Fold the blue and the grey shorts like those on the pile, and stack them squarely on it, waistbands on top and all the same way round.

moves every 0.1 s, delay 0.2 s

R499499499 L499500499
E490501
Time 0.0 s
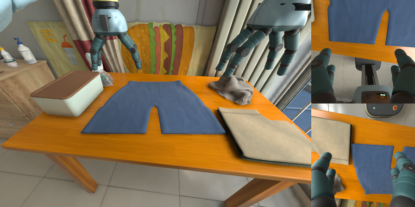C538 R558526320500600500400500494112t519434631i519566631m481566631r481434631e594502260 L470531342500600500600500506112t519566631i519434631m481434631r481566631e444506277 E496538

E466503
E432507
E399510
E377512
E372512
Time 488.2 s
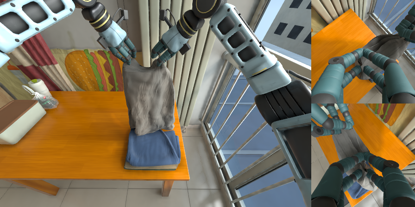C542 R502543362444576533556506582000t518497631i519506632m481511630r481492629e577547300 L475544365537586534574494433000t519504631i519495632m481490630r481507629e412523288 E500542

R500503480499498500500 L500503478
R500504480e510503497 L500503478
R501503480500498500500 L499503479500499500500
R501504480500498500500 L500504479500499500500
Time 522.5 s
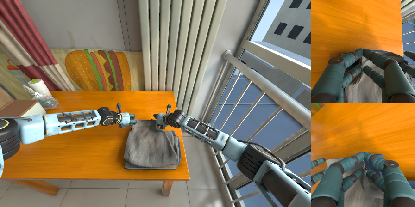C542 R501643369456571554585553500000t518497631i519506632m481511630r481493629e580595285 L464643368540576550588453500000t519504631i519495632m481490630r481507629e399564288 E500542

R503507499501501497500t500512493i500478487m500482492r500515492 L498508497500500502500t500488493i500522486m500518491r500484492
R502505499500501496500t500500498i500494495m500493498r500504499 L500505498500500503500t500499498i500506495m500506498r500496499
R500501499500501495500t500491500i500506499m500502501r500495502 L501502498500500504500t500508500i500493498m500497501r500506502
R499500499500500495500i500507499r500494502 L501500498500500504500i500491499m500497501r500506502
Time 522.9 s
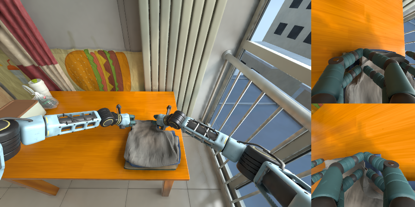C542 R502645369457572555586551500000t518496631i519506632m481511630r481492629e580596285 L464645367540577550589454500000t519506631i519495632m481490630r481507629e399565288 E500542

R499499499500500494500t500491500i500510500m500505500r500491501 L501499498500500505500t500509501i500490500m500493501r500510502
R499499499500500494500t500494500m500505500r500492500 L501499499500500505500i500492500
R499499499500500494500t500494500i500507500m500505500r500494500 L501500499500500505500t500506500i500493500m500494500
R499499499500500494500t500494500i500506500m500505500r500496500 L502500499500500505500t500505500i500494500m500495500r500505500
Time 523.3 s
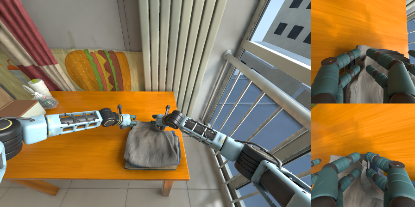C542 R502645369461574555589546500011t518486631i519513631m481515631r481485631e578595286 L464645367536579550591458500012t519514631i519487631m481485631r481515631e400565288 E500542

R500500499500500493500 L501501499500500506500r500503500
R501500499500500491500t500497500i500504500m500503500r500498500 L500501499500500507500t500503500i500496500m500497500r500503500
R505501498500500489500i500502500m500502500r500498500 L497503499500500509500i500498500
R509502499500500487500t500499500i500502500m500502500 L493505499500500510500i500498500r500502500
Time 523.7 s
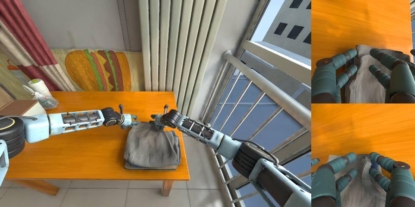C542 R501645369467577555592540500024t518480631i519520631m481520631r481480631e576595287 L464645367532581550593463500024t519520631i519480631m481480631r481520631e401565289 E500542

R514503499501500488500i500501500 L489506498500500509500t500501500m500499500
R518503499500500490500 L486505498500500507500
R522503499 L484503498
R524502499e514496498 L483502499
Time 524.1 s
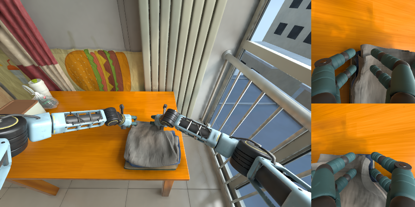C542 R504646369477580555596528500027t518478631i519522631m481522631r481478631e575593288 L461647367524583550596472500028t519522631i519478631m481478631r481522631e403564290 E500542

R525502499e517496496 L483501499
R526502499e518496496 L483500499
R525501499 L483500499
R525501499t500499500i500501500r500499500 L483500499t500501500m500499500
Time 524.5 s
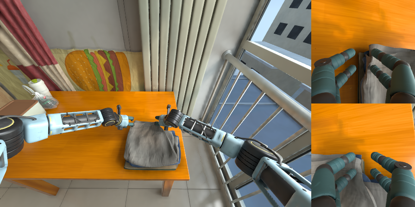C542 R511647369480581555597524500028t518478631i519522631m481522631r481478631e579593288 L456648367522584550597475500028t519522631i519478631m481478631r481522631e401564289 E500542

R525499499 L482499499
R524497499t500498500i500502500m500502500r500498500 L482497499t500502500i500498500m500498500r500502500
R521491499 L483491499
R517485499t500498500i500502500m500503500r500498500 L486486499t500502500i500497500m500498500r500502500
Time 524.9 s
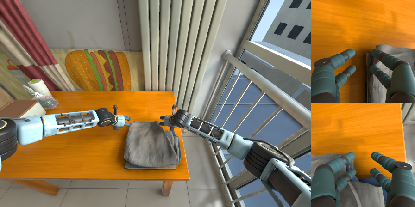C542 R519647369480581555597524500029t518477631i519523631m481522631r481477631e584592286 L451648367522584550597475500029t519523631i519478631m481477631r481522631e398564287 E500542

R514480499 L488481499501500501500
R512478499t500497500i500503500m500503500r500497500 L488480498t500503500i500497500m500497500r500503500
R513478499 L488480498
R513478498t500497500i500503500m500503500r500497500 L487480497t500503500i500497500m500497500r500503500
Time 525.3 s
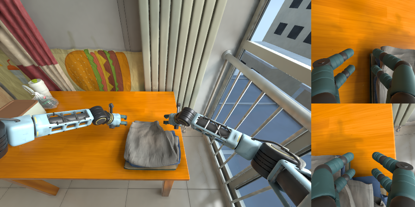C542 R524643369480581555597524500033t518475631i519525631m481525631r481476631e589591284 L446644367522584550597475500034t519525631i519475631m481475631r481524631e395562285 E500542

R514478497e513489499 L487480496
R514478497t500498500i500503500m500502500r500497500e513488499 L487480495t500502500i500498500m500497500r500503500
R514478497i500502500 L487480494i500498500
R514479497t500498500i500502500m500502500r500497500 L487480494t500502500i500498500m500498500r500503500
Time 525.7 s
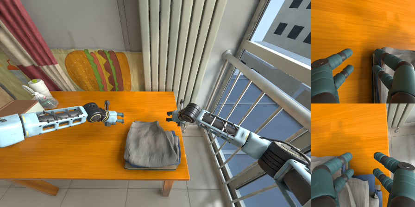C542 R528636368480581555597524500039t518472631i519528631m481528631r481473631e593588284 L442638367521584550597476500040t519528631i519472631m481472631r481527631e392560282 E500542

R514479497r500498500 L487480494
R514479497t500498500i500502500m500503500r500498500 L487479495t500502500i500498500m500498500r500502500e491489490
R514479496t500498500m500502500 L487479494
R514479496t500498500i500502500m500502500r500498500 L486480494t500502500i500498500m500498500r500502500
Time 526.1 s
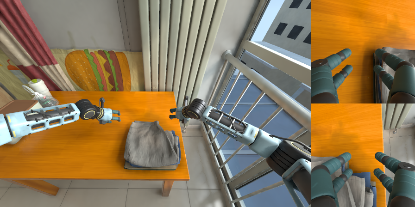C542 R533630368480581555597524500043t518470631i519529631m481529631r481470631e597585283 L438632365521584550597476500044t519530631i519470631m481470631r481530631e388557278 E500542

R514479497i500502500 L487480493i500498500m500498500
R514479497t500498500i500502500m500502500r500498500 L486480494t500502500i500498500m500498500r500502500
R514479497i500502500 L487480494i500498500
R514480497 L487481494
